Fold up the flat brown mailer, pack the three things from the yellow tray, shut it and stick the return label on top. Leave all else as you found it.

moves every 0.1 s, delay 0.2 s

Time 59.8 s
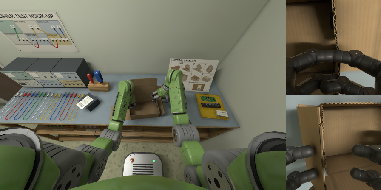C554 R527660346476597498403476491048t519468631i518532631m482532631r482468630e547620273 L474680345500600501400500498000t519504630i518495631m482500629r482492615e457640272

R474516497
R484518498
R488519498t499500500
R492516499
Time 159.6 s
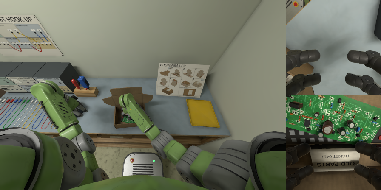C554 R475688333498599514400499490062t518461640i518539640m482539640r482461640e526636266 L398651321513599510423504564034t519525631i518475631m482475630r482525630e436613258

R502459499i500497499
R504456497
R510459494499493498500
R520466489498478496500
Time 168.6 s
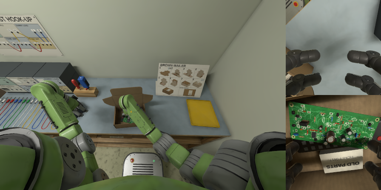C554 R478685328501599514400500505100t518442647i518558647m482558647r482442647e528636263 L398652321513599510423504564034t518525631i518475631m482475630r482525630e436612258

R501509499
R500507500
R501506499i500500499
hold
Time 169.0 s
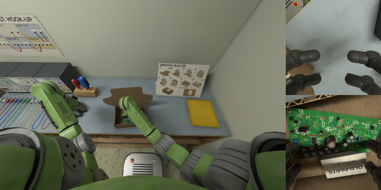C554 R478687327501599514400500509100t518442647i518558647m482558647r482442647e528637262 L398652321513599510423504564034t518525631i518475631m482475630r482525630e436612258

hold
hold
R502499498t500495500i500506501m500506500r500495500
R503493498500501500500t500489500i500513501m500510500r500490500
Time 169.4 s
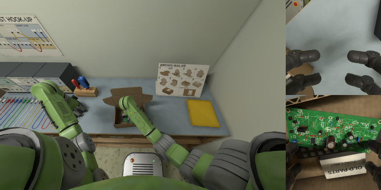C554 R478687328501599513400500509101t518441647i518558646m482558647r482442647e528637263 L398652321513599510423504564034t518525631i518475631m482475630r482525630e436612258

R502492498501504500500i500513500
R501494498501507500500t500495500i500505500
Ri500499500
R501499499500502500500t500501500
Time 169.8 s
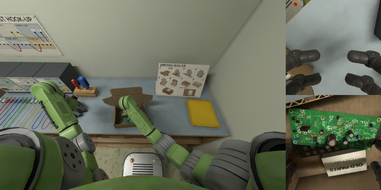C554 R478685327502599514401500513124t518431647i518570646m482567647r482433647e528637262 L398652321513599510423504564034t518525631i518475631m482475630r482525630e436612258

R501502499t500501500
R501505499
R501507499
R501506499
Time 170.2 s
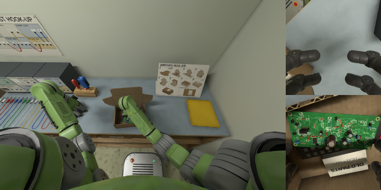C554 R478686327502599514401500516120t518432647i518568647m482568647r482432647e528637262 L398652321513599510423504564034t518525631i518475631m482475630r482525630e436612258

R501504500500498500500
R500501501500495500500
R499501503500492500500i500499500
R498500505500490500500
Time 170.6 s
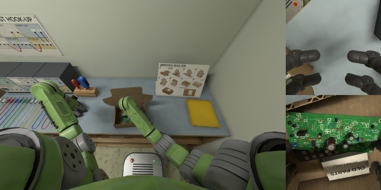C554 R478688327502599513401500515121t518431646i518569646m482568647r482432647e528637262 L398652321513599510423504564034t518525631i518475631m482475630r482525630e436612258

R498500506500489500500t500501500
R497500506501488500500
R497500505501488501500t500502501
R498500504500489501500i500498501
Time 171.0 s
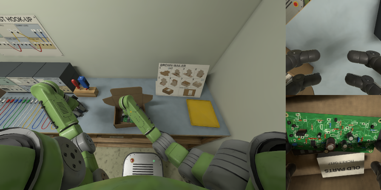C554 R477688329501599513400501500122t518431646i518569646m482568647r482432647e527637264 L398652321513599510423504564034t518525631i518475631m482475630r482525630e436612258

R499500503500492500500
R499500502500494500500
Rt500503500
hold
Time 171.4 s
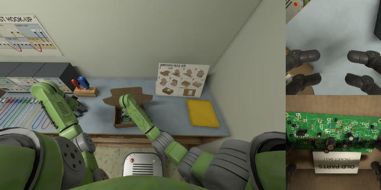C554 R476688331499599513401500486121t518431647i518569646m482568647r482432647e527636265 L398652321513599510423504564034t518525631i518475631m482475630r482525630e436612258

R501501500
hold
R501500500501500500500
R501498500
R501494499t500503501i500497501
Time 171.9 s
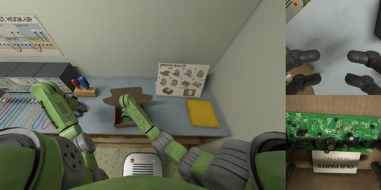C554 R475688331498599513401500484121t518432646i518569646m482568647r482432647e526636265 L398652321513599510423504564034t518525631i518475631m482475630r482525630e436612258

R501488499
R500480499t500500501i500499500
R501468499t500498500i500501500
R501460499
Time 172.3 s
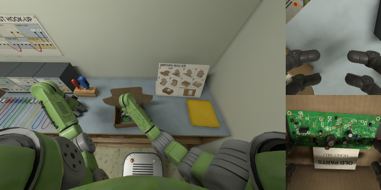C554 R475685331498599514401500484116t518434647i518567647m482568647r482432647e527635265 L398652321513599510423504564034t518525631i518475631m482475630r482525630e436612258

R501471499
R500488499
hold
R501499500
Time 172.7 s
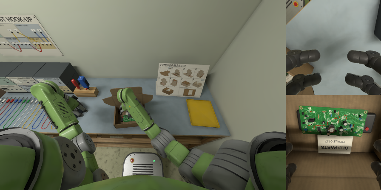C554 R475673331498599514401500484119t518432647i518568647m482568647r482432647e525632266 L398652321513599510423504564034t519525631i518475631m482475630r482525630e436612258

R502497499t500503500i500498500m500498500r500503500
R505484494t500508500i500493500m500492500r500508500
R510472488500498500500t500512500i500489500m500489500r500512500
R520472484499490499500i500490500m500489500r500512500
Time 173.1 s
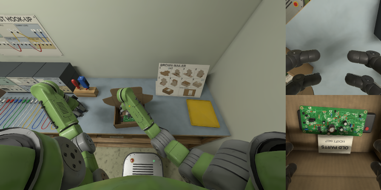C554 R476672331498599514401500484116t518434647i518567647m482566647r482434647e525632266 L398652321513599510423504564034t518525631i518475631m482475630r482525630e436612258

R529479484498481497500t500506500i500490500m500489500r500512500
R535487485497469495500t500504500i500490500m500489500r500512500
R538492488497459494500t500504499i500490499m500489499r500512497
R540495492496454494500t500506499i500490497m500489494r500512492
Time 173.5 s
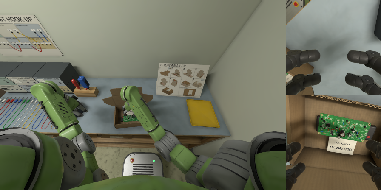C554 R482662326498599513404501471095t518445647i518556647m482554647r482446647e529629263 L398652321514599510423504564034t518525631i518475631m482475630r482525630e436612258

R541496496496452495500t500508500i500489492m500488489r500513486
R541497499496452496500t500509498i500487486m500487485r500512487
R541498501496453496500t500509495i500488487m500489489r500511492
R541498503496453496500t500508491i500489491m500490494r500503496
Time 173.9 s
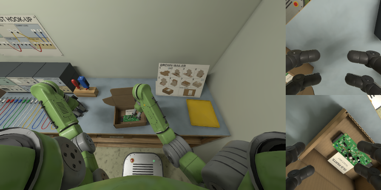C554 R500660323498600506446504416070t518453646i518540642m482537639r482465636e537625258 L397652321514599510423504564034t518525631i518475631m482475630r482525630e436612258

R539498504496456497500t500509488i500495496m500497498r500503499
R525499502497471499500t500511489m500496499r500503499
Rt500509493i500497500m500498500
Rt500507497
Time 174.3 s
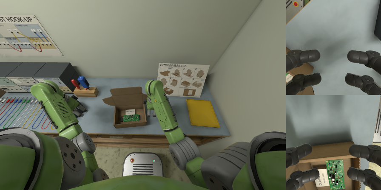C554 R515659324500600500505500400046t518466635i518528631m482527631r482472631e542618255 L397652321514599510423504564034t518525631i518475631m482475630r482525630e436612258

Rt500500502i500491497m500491497r500509497
Rt500503500i500499500m500499500r500501500 B499501501
Rm500501500 B493507509
B483518523
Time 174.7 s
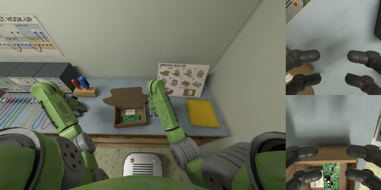C554 R516659324500600500510500400034t518472632i518523629m482522629r482478629e543617255 L397652321513599510423504564034t518525631i518475631m482475630r482525630e436612258

B474528536
R495497494501500499500 B471532540
B474528535
B484517521
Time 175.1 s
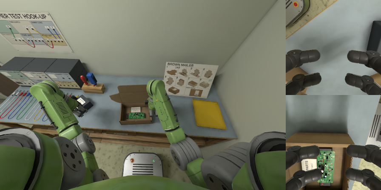C554 R515659323499600499510499400034t518475631i518525631m482525630r482476630e543617254 L396651320513599509423504564034t518525631i518475631m482475630r482525630e436612258

hold
hold
hold
hold
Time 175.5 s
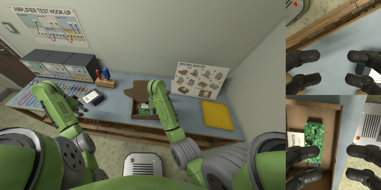C554 R519658326501600501509501400034t518475631i518525631m482525630r482475630e547617258 L400652322514598511423504564034t518525631i518475631m482475630r482525630e440613261

hold
hold
hold
hold
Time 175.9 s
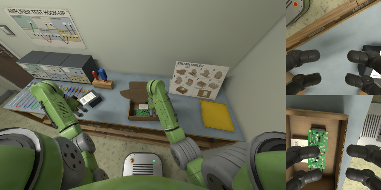C554 R516659324500600500510500400034t518475631i518525631m482525630r482475630e542617254 L397651320513599509423504564034t518525631i518475631m482475630r482525630e434612257

hold
hold
R523498505500501500500 L518497513500508502500e503503505
R541495508500502500500 L532494524500517504500e507503511
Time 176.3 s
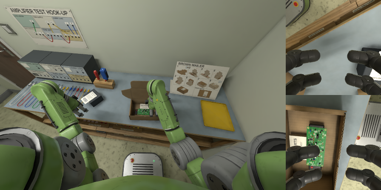C554 R517659325500600500509500400034t518475631i518525631m482525630r482475630e543617255 L398652321514599510423504564034t518525631i518475631m482475630r482525630e436612258

R551494509500503500500 L541492530501521505500e509500515
R553494510500503500500e510499505 L543493531501521505500e509496515
R553494512500503500500 L543493531500521504500
R552493514500503500500 L542493532500521504500
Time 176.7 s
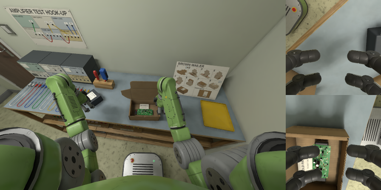C554 R532658328500600500507500400034t518475631i518525631m482525630r482475630e546616255 L410650331510599507439500579034t518525631i518475631m482475630r482525630e438613262

R548490520500503499500 L542493532500521504500
R543488526500503499500 L542494531500521504500
R532483535501503499500 L541493531499521503500
R521480542 L541493531499521503500
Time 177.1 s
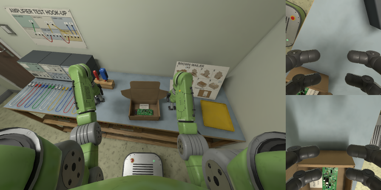C554 R552654335499600499502499400034t518475631i518525631m482525630r482475630e550614260 L427647344505600504465498594034t518525631i518475631m482475630r482525630e442610270

R512478547501502499500 L541493531499521503500
R507479545501503500500 L538493529499520503500
R503485528 L524495518500512502500
R500493510 L509497506501505500500
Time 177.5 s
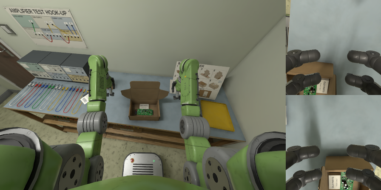C554 R560648350499600499500499400034t518475631i518525631m482525630r482475630e553606277 L442645355501600500491500600034t518525631i518475631m482475630r482525630e447604281

hold
hold
hold
hold
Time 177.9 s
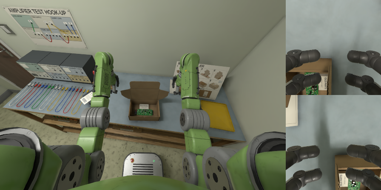C554 R561644357499600500498500400034t518475631i518525631m482525630r482475630e554603283 L448644360500600500503500600034t518525631i518475631m482475630r482525630e449602285

R499501501
R498501501 L499501500
hold
hold
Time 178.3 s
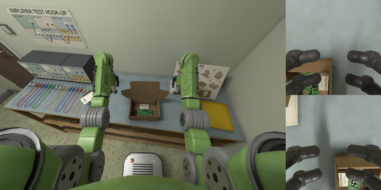C554 R561644358499600500498500400034t518475631i518525631m482525630r482475630e554603284 L448644360500600500503500600034t518525631i518475631m482475630r482525630e449602286

hold
hold
R487503498 L512504498
R475507498500500499500 L524508498
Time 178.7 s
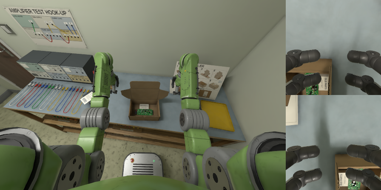C554 R561644358499600500498500400034t518475631i518525631m482525630r482475630e554603284 L447644360500600500503500600034t518525631i518475631m482475630r482525630e449602285

R468509498 L531509497
R468508498 L531508497
R468507497 L530509496
R471507497 L528508496
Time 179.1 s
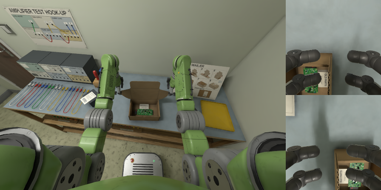C554 R551647357500600500498500400034t518475631i518525631m482525630r482475630e550606283 L457647359500600500503500600034t518525631i518475631m482475630r482525630e452605285

R481505498 L518505497
L507501499
R499499499
L500499499
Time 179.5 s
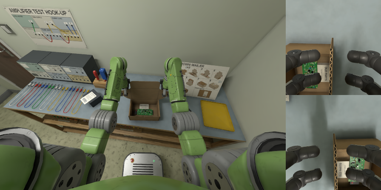C554 R541650357500600500498500400034t518475631i518525631m482525630r482475630e546608282 L466650359500600500503500600034t518525631i518475631m482475630r482525630e456607284

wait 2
R501498498 L500498498
R501498497 L501498498
L501498498
hold
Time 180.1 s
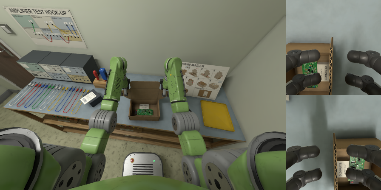C554 R541650357500600500498500400034t518475631i518525631m482525630r482475630e546608282 L466650359500600500503500600034t518525631i518475631m482475630r482525630e456607284

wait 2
Rt500505500i500495500m500495500r500505500 Lt500495500i500505500m500504501r500495500
hold
R500499499i500495500 Li500505500m500505500r500495500
Rt500503500i500495500m500495500r500505500 Lt500497500i500505500m500505500r500495500
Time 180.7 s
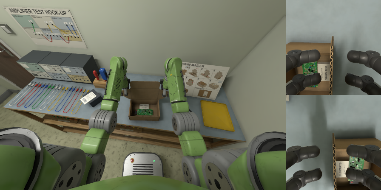C554 R541650356500600500498500400034t518475631i518525631m482525630r482475630e546608282 L466650359500600500503500600034t518525631i518475631m482476630r482525630e457607284

Ri500495500m500496500r500505500 Li500505500m500505500r500495500
Rt500502500i500495500m500496500 Lt500498500i500505500m500505500r500495500
Rt500503500i500495500m500495500r500505500 Lt500497500i500505500m500505500r500495500
Rt500504500i500495500r500505501 Lt500496500i500505500m500505500r500495500
